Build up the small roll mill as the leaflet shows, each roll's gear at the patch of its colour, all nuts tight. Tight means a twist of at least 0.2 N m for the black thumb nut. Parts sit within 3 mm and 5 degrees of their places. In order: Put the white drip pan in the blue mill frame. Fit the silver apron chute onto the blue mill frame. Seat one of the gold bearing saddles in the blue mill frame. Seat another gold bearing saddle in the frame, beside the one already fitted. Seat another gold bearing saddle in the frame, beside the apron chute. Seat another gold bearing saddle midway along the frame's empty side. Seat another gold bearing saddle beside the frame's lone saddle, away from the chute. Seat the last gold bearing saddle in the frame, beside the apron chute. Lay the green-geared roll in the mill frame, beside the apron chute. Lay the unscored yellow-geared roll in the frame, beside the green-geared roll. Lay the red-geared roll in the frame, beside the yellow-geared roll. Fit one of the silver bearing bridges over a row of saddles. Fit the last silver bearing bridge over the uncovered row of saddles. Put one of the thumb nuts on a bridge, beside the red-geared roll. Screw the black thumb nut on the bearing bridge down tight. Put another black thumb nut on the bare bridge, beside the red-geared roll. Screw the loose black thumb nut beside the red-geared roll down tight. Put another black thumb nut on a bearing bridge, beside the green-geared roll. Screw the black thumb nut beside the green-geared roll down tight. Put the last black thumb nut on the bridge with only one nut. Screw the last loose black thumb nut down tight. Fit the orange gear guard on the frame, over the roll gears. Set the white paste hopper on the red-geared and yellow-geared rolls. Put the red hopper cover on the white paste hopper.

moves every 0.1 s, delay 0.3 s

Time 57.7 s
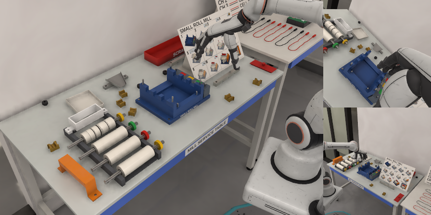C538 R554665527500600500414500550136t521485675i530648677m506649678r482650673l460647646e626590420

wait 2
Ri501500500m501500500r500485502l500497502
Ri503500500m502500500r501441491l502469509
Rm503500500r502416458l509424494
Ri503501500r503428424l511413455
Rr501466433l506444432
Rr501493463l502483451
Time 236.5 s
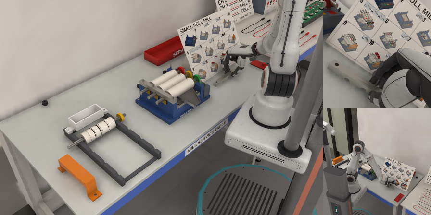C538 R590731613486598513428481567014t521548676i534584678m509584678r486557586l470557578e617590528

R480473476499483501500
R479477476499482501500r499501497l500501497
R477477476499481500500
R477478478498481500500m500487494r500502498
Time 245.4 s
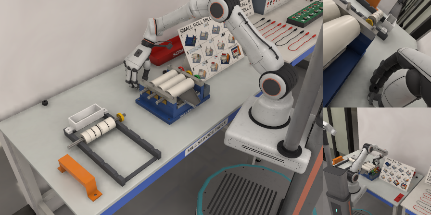C538 R472735586500600500430500429021t522546675i533587677m509588677r486557590l470556581e561621553

hold
Rt500501500
Rt500507500i500494500m500495500
Ri500494500
Rt500506500i500493500m500495500
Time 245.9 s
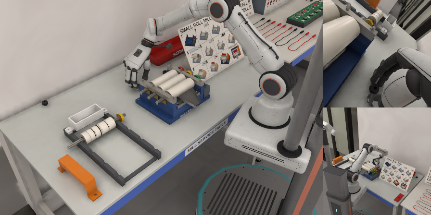C538 R472734585500600500430500429028t521542677i533591678m509591678r486557594l469555584e561621553

Rt500502499i500498499m500499499
Rt501511497i499494498m500495498r500501498l501500498
Rt502521493i498490496m500491496r500500496l501501496
Rt503527491i498487496m499489495r500500496
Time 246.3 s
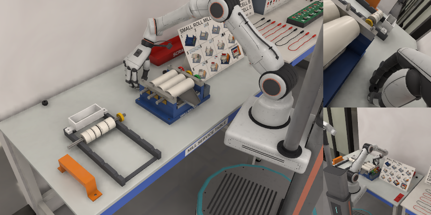C538 R472734585500600500430500429020t521545678i534586679m509587678r486557594l469555584e561621553

Rm499489495r500500496l501501496
R502494500i498486495m499488495r500500496l501501497
R502485500500500501500r500501496l501501497
R507475501500499501500r500501496l500501497
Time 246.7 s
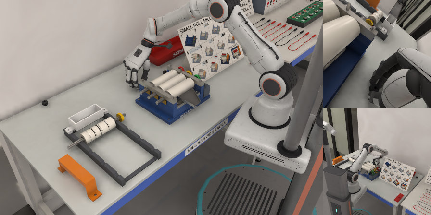C538 R472734585500600500430500429017t522548676i534586678m508587677r486557589l470556580e561621553

R515467501500497500500
R523463502500495500500r500501496l500501497
R529460502500494499500
R532459503499494499500r499501496l500501497
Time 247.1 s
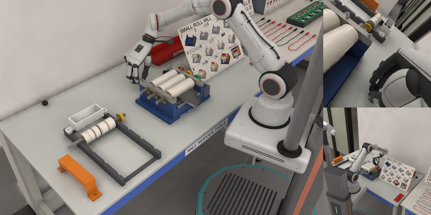C538 R475725586499600501431499427017t522548677i534585678m508586677r486558585l470558576e565616551

R532459503499494499500
R534462504499494498500m500489496r499502498l500501498
R537467503499493498500
R539476504499493498500
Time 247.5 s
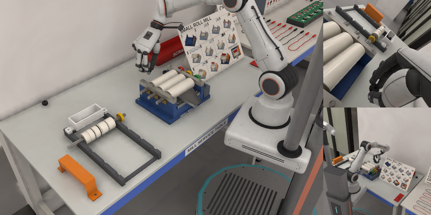C538 R487707587497600501438499422017t522548677i534585678m508586677r486559581l469559573e574607547

R540487504499492498500
R534499503499493498500
R524507502499495498500
R513508501
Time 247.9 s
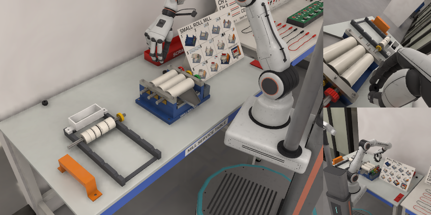C538 R503697589497600501447500415017t522548677i534585678m509586678r485560580l469560572e582601544

hold
R502501499
hold
hold
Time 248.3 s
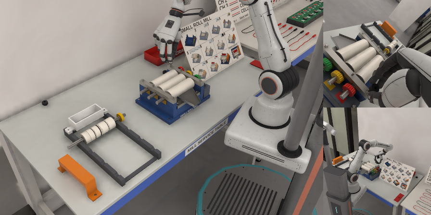C538 R510699590498600500450499413017t521548677i534585678m509586678r485560580l469560572e584601545

hold
R502504500500500499500
R503508501
R502509500
R502506500500501500500
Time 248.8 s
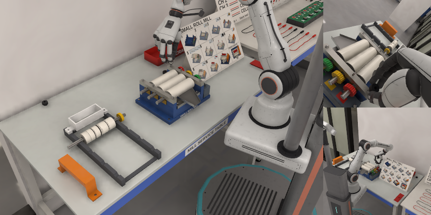C538 R510700590499600500451500413017t521548677i534585678m509586678r485560580l469560572e583601545

R501503500500508500500
R501500500500515501500
R501500499501518501500
R501500499501518500500
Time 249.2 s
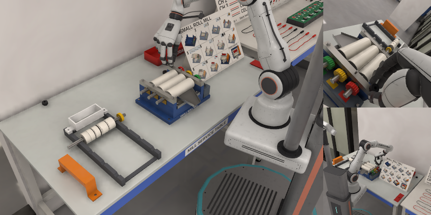C538 R511703590500600500449500414017t522548677i534585678m509586678r485560580l469560572e584602545

R501500499500518500500
R501500500500518501500
R501500500501517501500
R501500499501513501500t502519494i498490497m500492497
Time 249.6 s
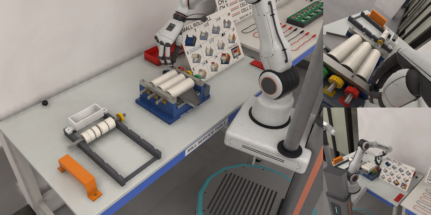C538 R511703590501600500428500431017t521547677i534585678m509586678r485560580l469560572e588598541

R501500499501508500500t500507498i499497499m500497499
Rt500499500i500501500m500501500
Rt500499500i500501500m500501500
Rt500498500i500502500m500502500
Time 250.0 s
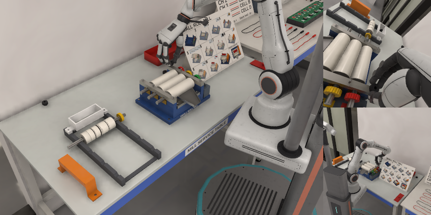C538 R511703590500600499414500449017t521547677i534585678m509586678r485560580l469560572e592595536

Rt500498500i500502500m500502500
Rt500494500i500506500m500505500r500499502l500499502
Rt500491500i499510500m500510500r501496504
Rm500507500r500498508l501497507
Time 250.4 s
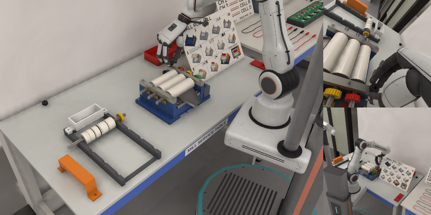C538 R511703590500600500414500450023t521545677i534588678m509589678r485560580l469560572e592595536

Ri499505500r500499506l501499504
Ri500501500r500500505l501498507
Rr500500503l501499506
Rr500500503
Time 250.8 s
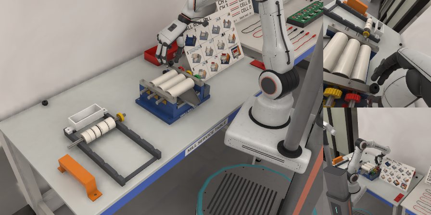C538 R511704590500600500414500450040t521536677i533597678m509597678r486557587l469557578e592595536

Rr500500503
Rr500500503l500500501
Rr500500503
hold
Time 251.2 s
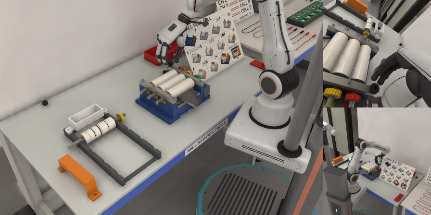C538 R511704590500600500414500449040t521536677i534597678m509597678r486557592l470556584e592595536

R500499498499500501500
R497498488497500506500
R494498478495500509500
R489498479496500507500
R482499486
R479500497t499507499
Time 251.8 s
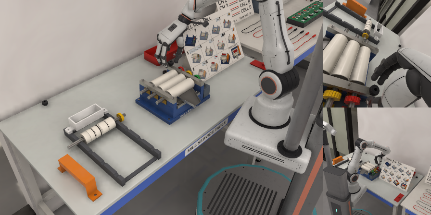C538 R510703586495600497414494450041t521535677i534597678m509597678r486557594l469556584e593594534

R480500508t496509499
R487499518t492508498
R497499523t489502499
R509501521t490495500
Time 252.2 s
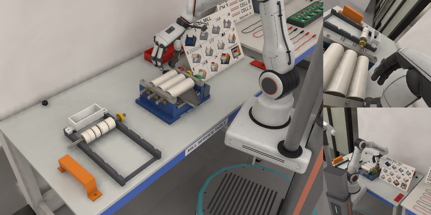C538 R502703581491599494414489450042t529535677i534597678m509597678r486557594l469556584e591595536

R518502514t493490502
R523501504t497487503
R522501493t501487503
R514500484t506491502
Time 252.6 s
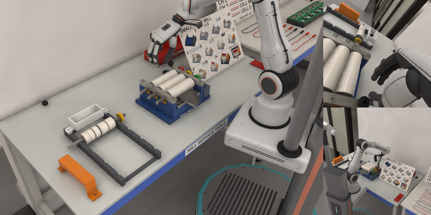C538 R501703589490599494414489450029t517547674i534597678m509597678r486557594l469556584e590597540

R504500479t509496501
R492500481t508501500
R485500486t507506499
R481500496t504510499
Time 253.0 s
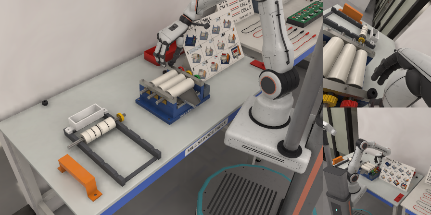C538 R508703586490599495414488450047t515529677i534597678m509597678r486557594l469556584e594594535

R481500507t499512498
R487499517t494512498
R496499523t491508499
R508500523t488499501
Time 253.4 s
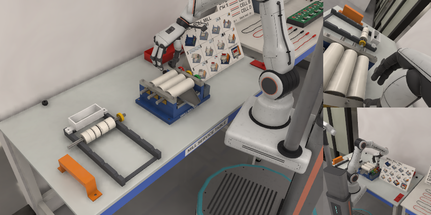C538 R503703581491599494414489450047t531529677i534597678m509597678r486557594l469556584e591595536

R518502516t488491502
R523502505t490484503
R523502494t496479504
R516503484t503479504
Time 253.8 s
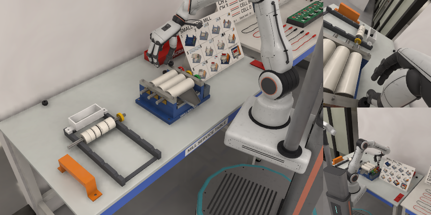C538 R501703588490599494414489450024t523553673i534597678m509597678r486557594l469556584e590597539

R506504478t507486503
R493501480t510495502
R485500487t509502501
R481500496t508509500
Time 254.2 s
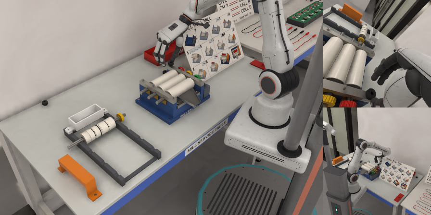C538 R508703586490599495414489450048t512528677i534597678m509597678r486557594l469556584e593594535

R481500507t503515499
R486500516t496518498
R494500522t489518498
R505499523t483517498
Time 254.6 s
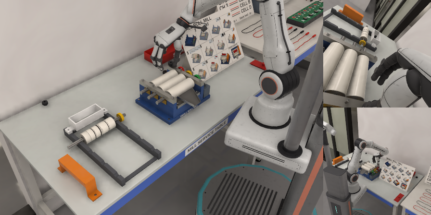C538 R503703582491599494414490450057t531520678i534597678m509597678r486557594l469556584e591595536

R512499520t474514498
R516499512t470508499
R516498503t467501500
R509498495t469499499
